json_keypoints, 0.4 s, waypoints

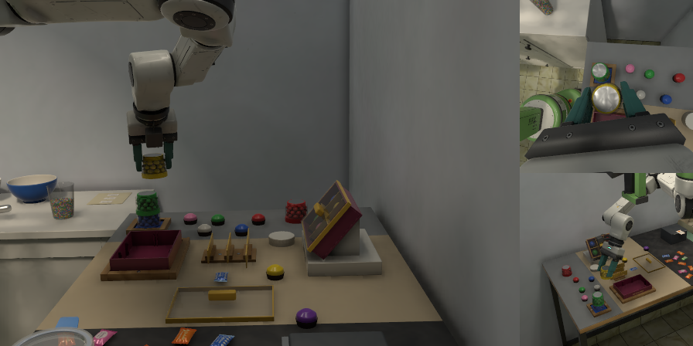R 530 278 167, -13 50 -86, 97 26 0, 51. Base. Camera 763 -892 403, -1 97 -22, 100 0 -3
{"arm": {"points": [545.2, 217.8, 269.5, 495.8, 268.7, 166.4, 564.1, 286.7, 166.8]}, "base": [0.0, 0.0, 0.000]}

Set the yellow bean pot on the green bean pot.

{"arm": {"points": [537.9, 228.9, 244.9, 488.8, 277.0, 141.9, 546.4, 297.5, 142.2]}, "base": [0.4, 0.1, 0.000]}
